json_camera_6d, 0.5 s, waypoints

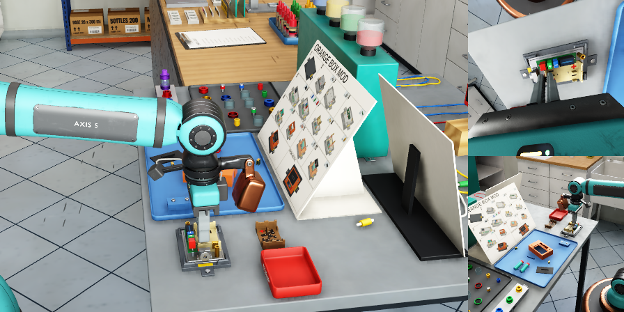R -59 148 1260, -1 89 45, -18 -45 88, 6. Camera 756, 1 -89 -45
{"arm": {"position": [-0.059, 0.148, 1.260], "rotation": [-0.985, 0.074, -0.159, -0.175, -0.445, 0.878], "gripper": 0.006}}

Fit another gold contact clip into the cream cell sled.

{"arm": {"position": [-0.059, 0.165, 1.268], "rotation": [-0.984, 0.074, -0.159, -0.175, -0.446, 0.878], "gripper": 0.000}}
